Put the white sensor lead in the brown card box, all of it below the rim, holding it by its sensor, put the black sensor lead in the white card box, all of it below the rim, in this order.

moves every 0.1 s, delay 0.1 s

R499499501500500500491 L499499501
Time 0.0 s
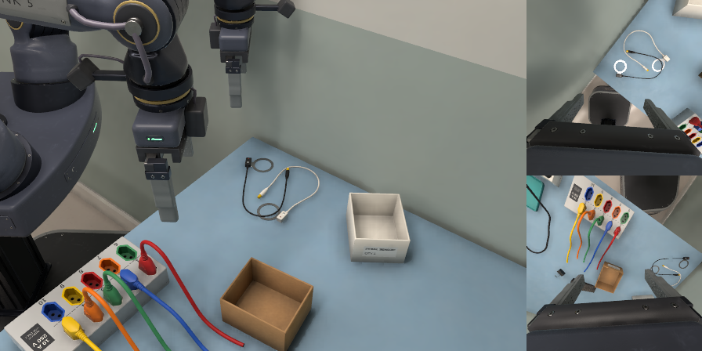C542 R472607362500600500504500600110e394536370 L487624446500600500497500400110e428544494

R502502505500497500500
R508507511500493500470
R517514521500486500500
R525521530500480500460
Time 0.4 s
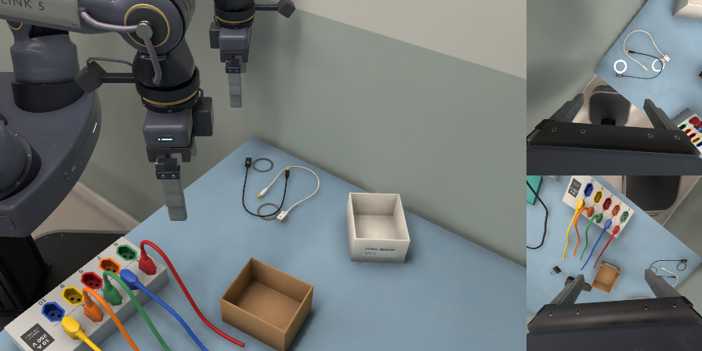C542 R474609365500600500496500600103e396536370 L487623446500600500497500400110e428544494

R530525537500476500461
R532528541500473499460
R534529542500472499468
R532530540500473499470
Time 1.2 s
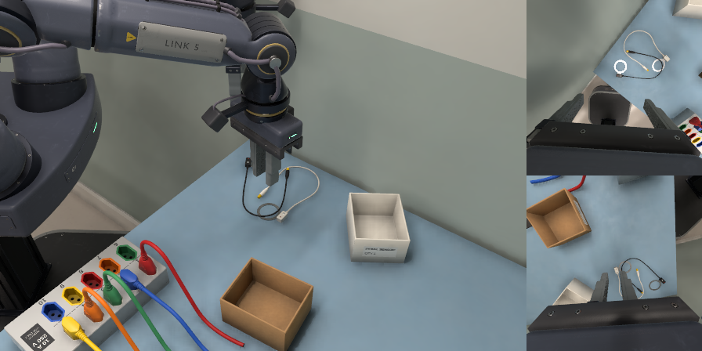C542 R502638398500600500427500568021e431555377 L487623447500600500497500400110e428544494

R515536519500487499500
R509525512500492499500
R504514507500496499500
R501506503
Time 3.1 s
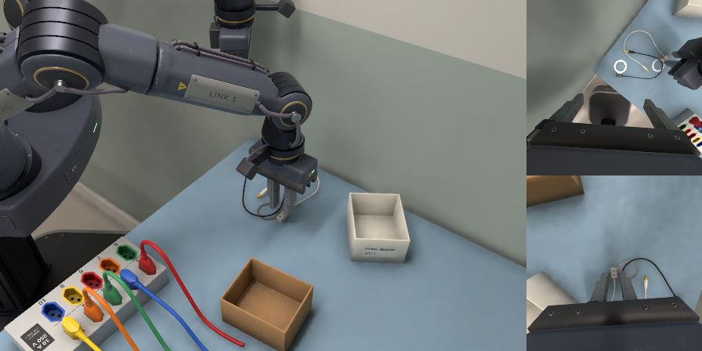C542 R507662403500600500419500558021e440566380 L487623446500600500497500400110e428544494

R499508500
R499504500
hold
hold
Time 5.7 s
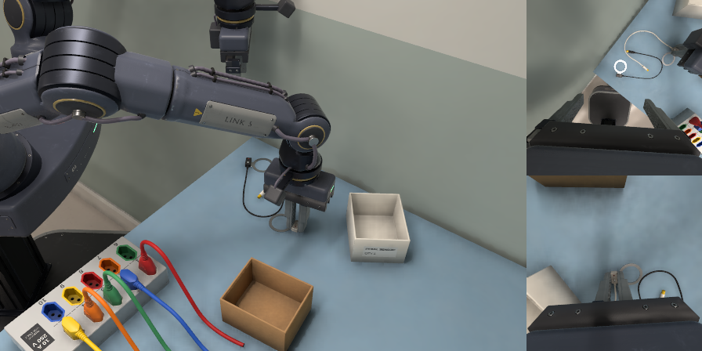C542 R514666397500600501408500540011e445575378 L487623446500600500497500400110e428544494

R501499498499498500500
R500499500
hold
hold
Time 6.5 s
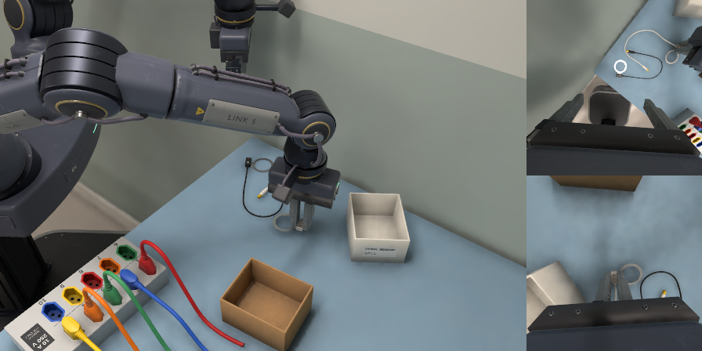C542 R515663397500600500407500536011e445575378 L487623446500600500497500400110e428544494

R482449524500498500500
R478443525500496500500
R477441523500493501500
R477441519500490501500
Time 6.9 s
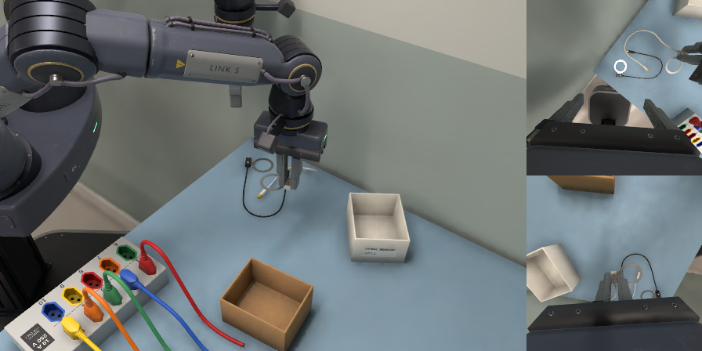C542 R509643406501600500406501533011e437562380 L487623446500600500497500400110e428544494

R480440512500487501500
R483441505500485501500
R489440500500482500500
R495442497500481500500
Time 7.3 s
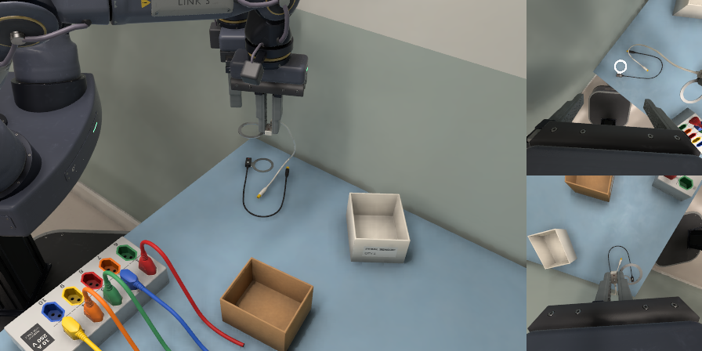C542 R501618411500600500401500516011e428551381 L487623447500600500497500400110e428544494

R501441493500480500500
R505443489500479500500
R507447483500478500500
R508454478500478500500
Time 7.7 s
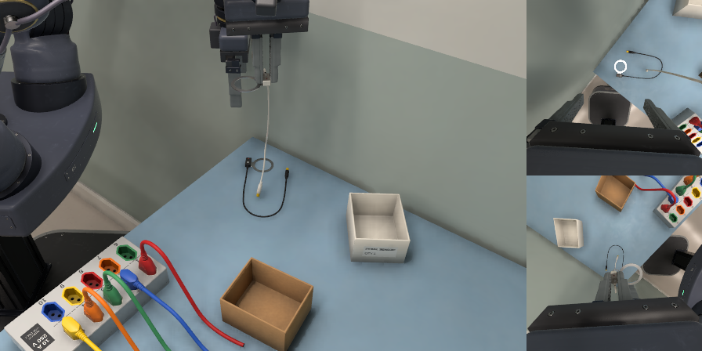C542 R501590407501600500402501482011e428550385 L487623447500600500497500400110e428544494

R507464473499478496500
R506471468498479492500
R504478460497480490500
R503485454496482491500
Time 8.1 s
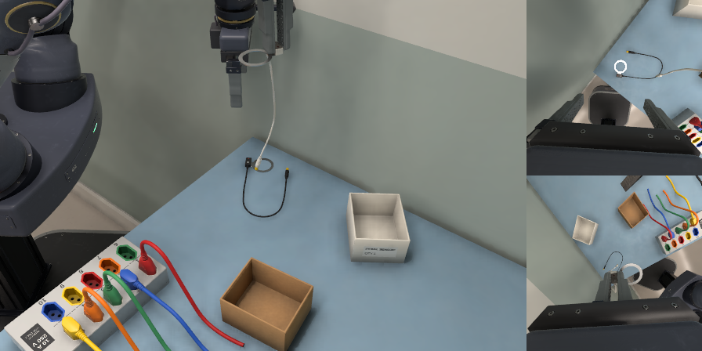C542 R504577397506600500411505455011e430551386 L487624447500600500497500400110e428544494

R502491448495484493500
R501494444494486494500
R500497444494489494500
R498498449495492495500
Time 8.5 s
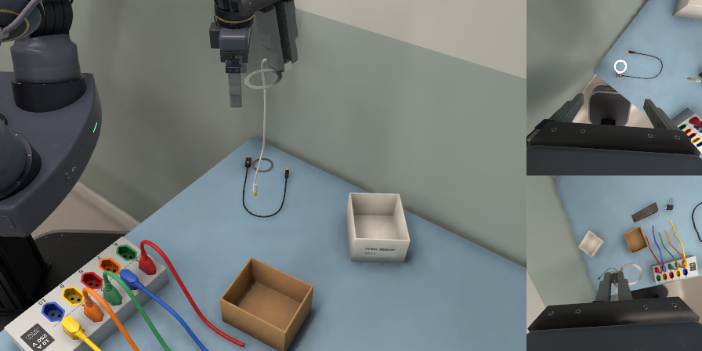C542 R505572375517598497425511434011e425549377 L487623447500600500497500400110e428544494

R497499455495495496500
R497499462496498496500
R497499471497500497500
R497499477497500497500
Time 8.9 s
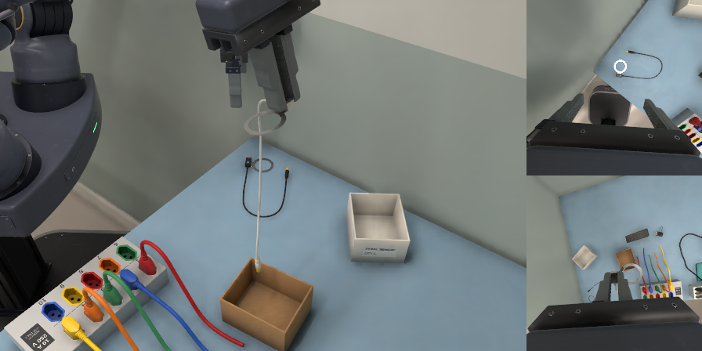C542 R505572353524597492432511428011e421549369 L487623446500600500497500400110e428544494

R498499484
R498499491499500499500
R499499497
hold
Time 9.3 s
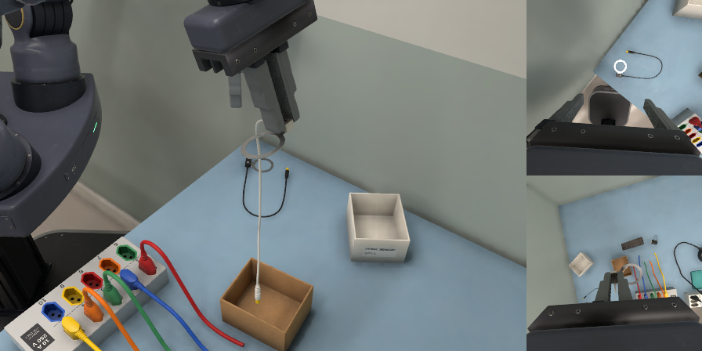C542 R504572347526596489432511428011e420550368 L487623446500600500497500400110e428544494

hold
hold
hold
Re501504498
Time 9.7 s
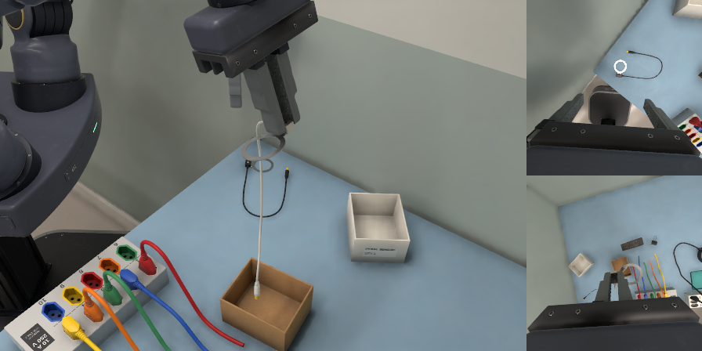C542 R505572347526596489432511428011e420550368 L487623446500600500497500400110e428544494

R498499503
hold
hold
R499499501
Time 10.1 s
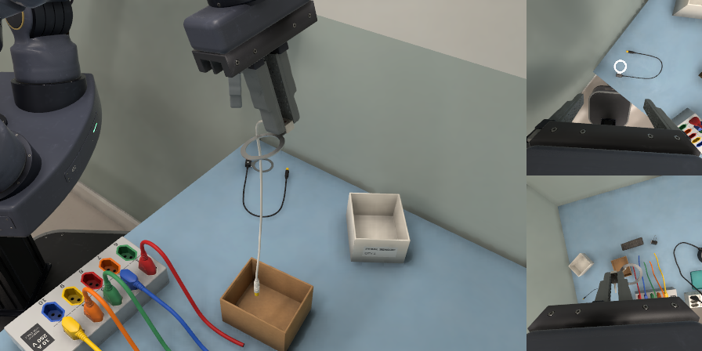C542 R504572347526596489432511428011e420550367 L487623446500600500497500400110e428544494

hold
hold
hold
hold
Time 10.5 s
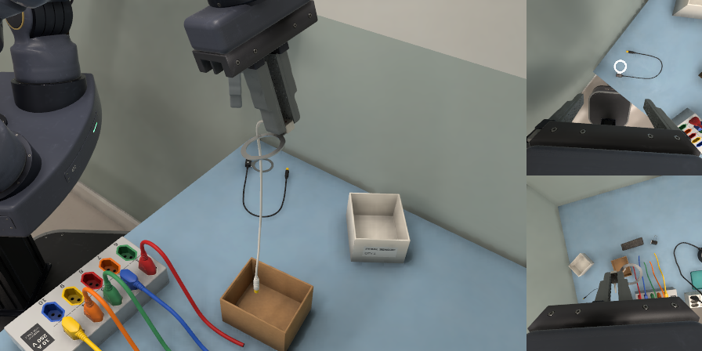C542 R504572347527596489432511428011e420550367 L487623446500600500497500400110e428544494

hold
hold
hold
hold
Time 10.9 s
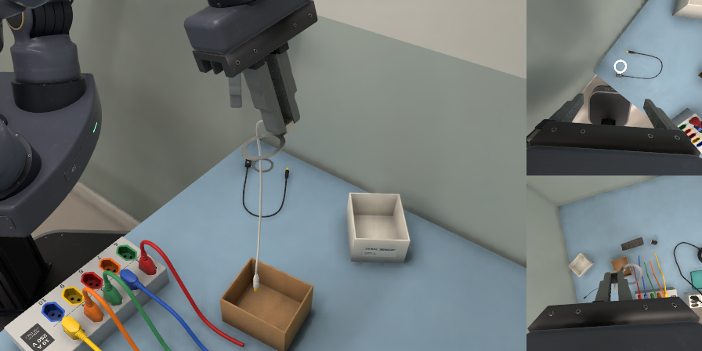C542 R504572347526596489432511428011e420550367 L487623446500600500497500400110e428544494

hold
hold
hold
hold
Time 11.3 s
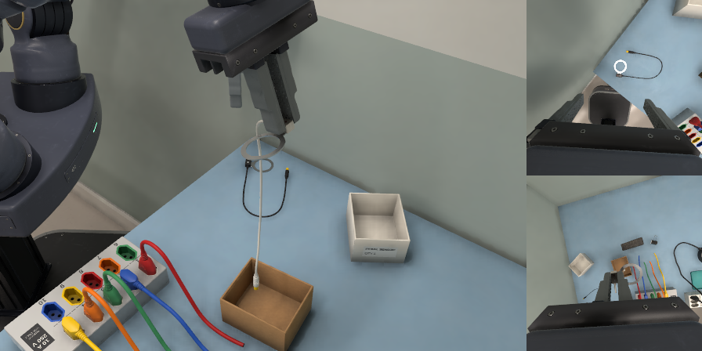C542 R504572347526596489432511428011e420550367 L487623446500600500497500400110e428544494

hold
hold
hold
hold
R497507503500500502500
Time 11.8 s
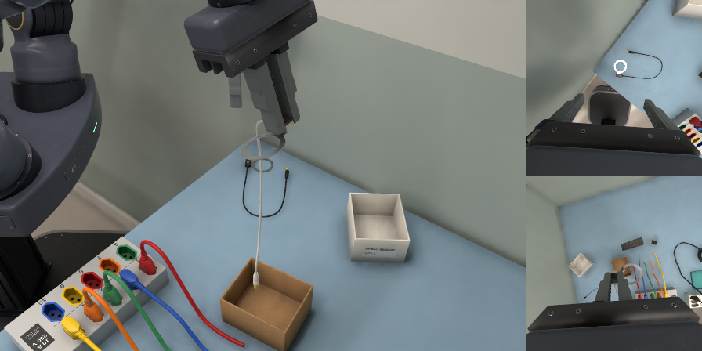C542 R504572347526596489432511428011e420550367 L487623446500600500497500400110e428544494

R496514505501500505500
R496518505502500507500
R496518505503500507500
R496518504503500506500
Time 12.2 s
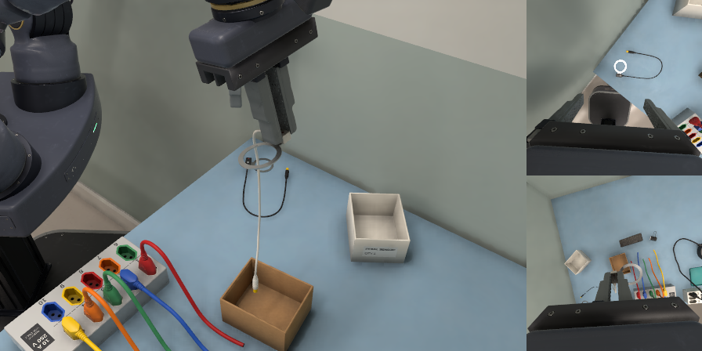C542 R504578349519598491431507428011e422552367 L487623446500600500497500400110e428544494

R496517503503500506500
R498517502502500506500
R499518502502501505500
R498519503502504506500
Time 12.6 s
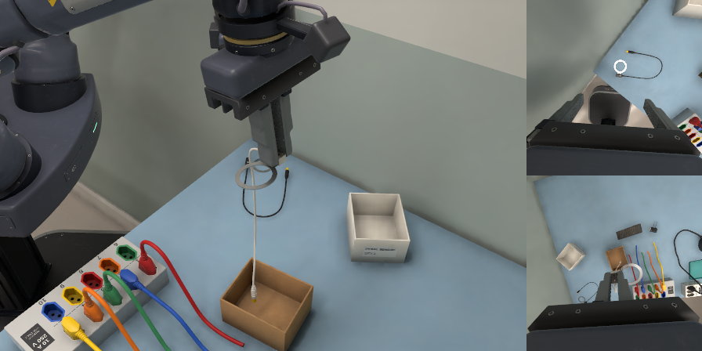C542 R503585349512599495431504428011e424555366 L487623446500600500497500400110e428544494

R496520505503509506500
R495520508503516505500
R494521510503523504500
R493521512502530502500
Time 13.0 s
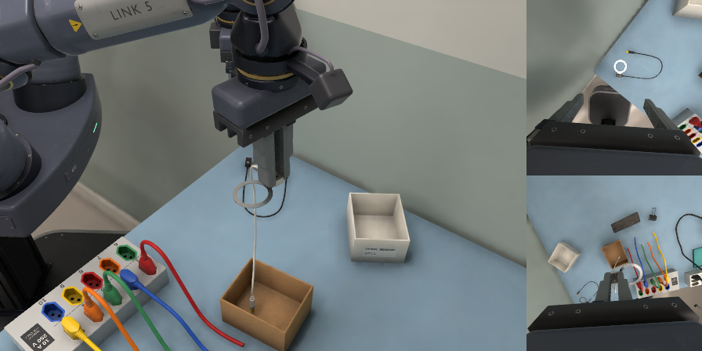C542 R502594351503600498421501438011e426557365 L487623446500600500497500400110e428544494

R492523513501535501500
R492523513500537500500
R493525512500540500500
R493526510500541500500
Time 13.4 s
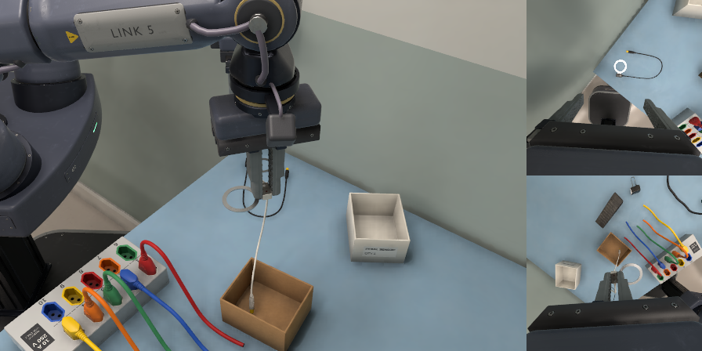C542 R500604356500600499402500482011e422554363 L487623446500600500497500400110e428544494

R493527508500542499500
R494526506500542499500e496498498
R495526505500542499500
R495525504500541500500
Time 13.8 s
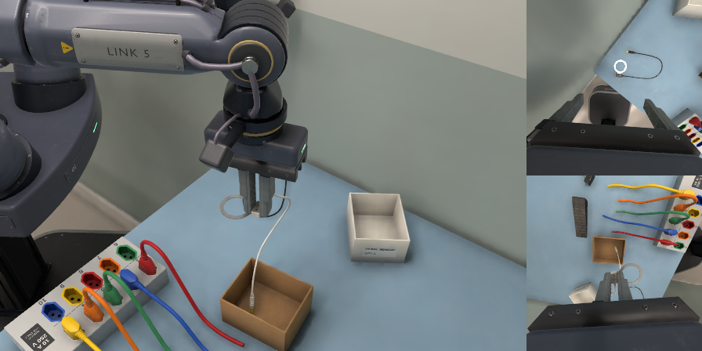C542 R497617359501600499413501549011e418552363 L487623446500600500497500400110e428544494

R495523503500539500500
R496520502500539500500
R496518501500538499500
R497515501500537499500
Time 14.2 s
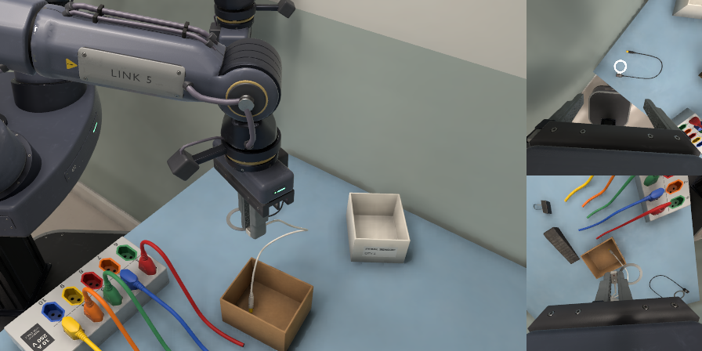C542 R496628360500600499454501589011e419551364 L487623446500600500497500400110e428544494

R497512502500536499500
R497510504500536500500
R496509505501537500500
R496508507501537500500
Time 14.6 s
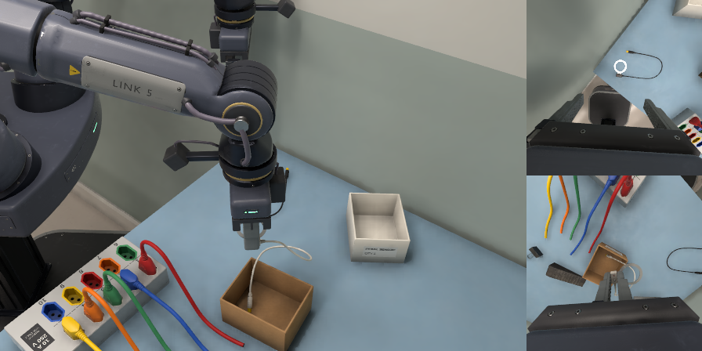C542 R495633360500600499507501600011e420550367 L487623446500600500497500400110e428544494

R495507508500537499500
R494508511500538499500
R494509513500540500500
R494509515500541500500e502497509
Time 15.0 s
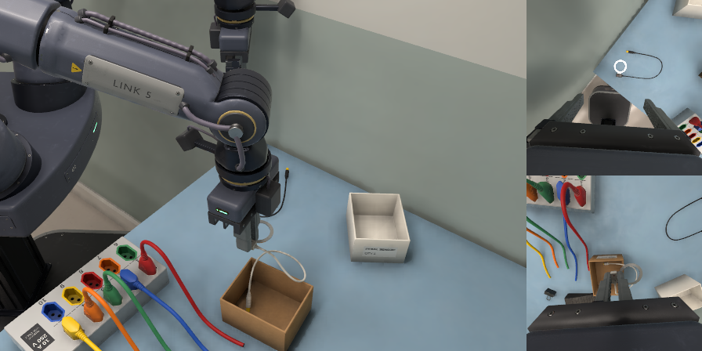C542 R493637363501600500552500585011e420549369 L487623446500600500497500400110e428544494

R494509515500541500500e502497509
R495508512500542500500e503497510
R497508510500542499500e504498511
R499507505500541499500
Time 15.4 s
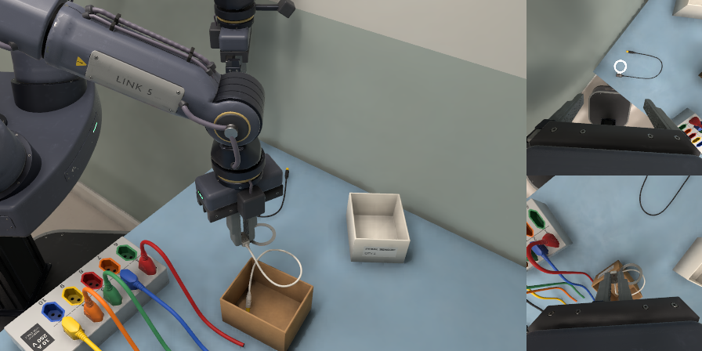C542 R491641369500600499591500540011e420547374 L487623446500600500497500400110e428544494

R501506499500539500500
R504504493500538500500
R507504488500536499500
R509503483500534499500
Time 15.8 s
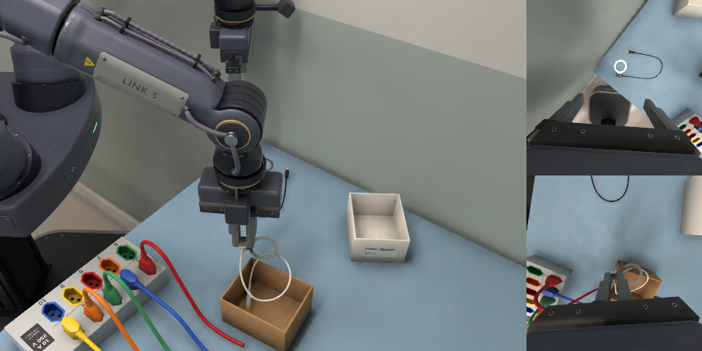C542 R492644368500600499597500476011e424548378 L487623446500600500497500400110e428544494

R510504481500534500500
R510505481500534500500
R509507482500533499500
R507510486500531499500
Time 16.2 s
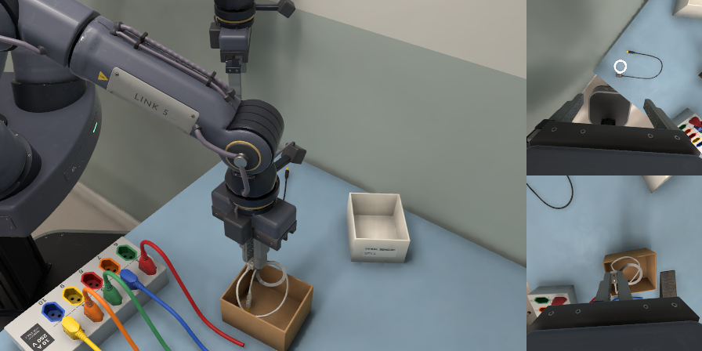C542 R496646361500600500577500437011e428552378 L487623446500600500497500400110e428544494

R506513489500530499500
R504516494499529500500
R502517499499527500500
R500519502500524499500
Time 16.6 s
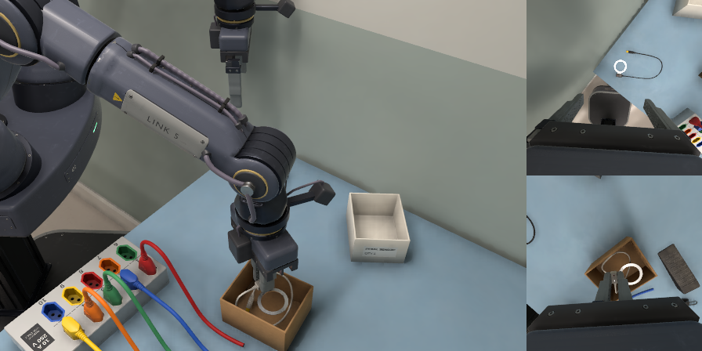C542 R499652356500600499541499409011e433557379 L487623446500600500497500400110e428544494

R499520502500521499500
R499520503500515500500
R499518503500509500500
R499510502500504500500
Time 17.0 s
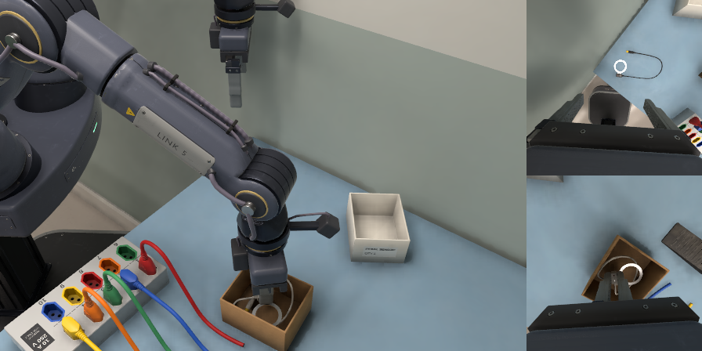C542 R499661356500600500512499401011e437561382 L487623446500600500497500400110e428544494

hold
R499499501
hold
hold
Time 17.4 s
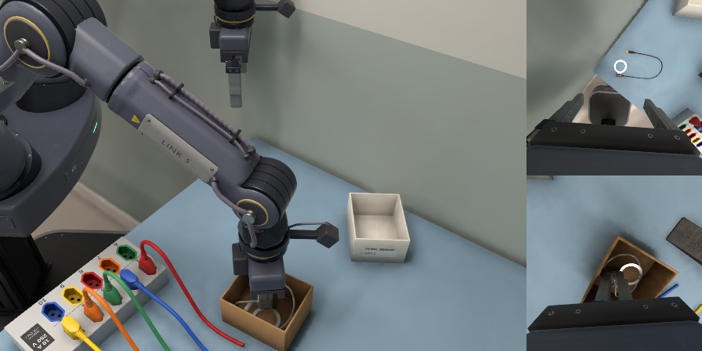C542 R499664357500600500508500400011e438562382 L487623446500600500497500400110e428544494

hold
R500499500
hold
R499499500
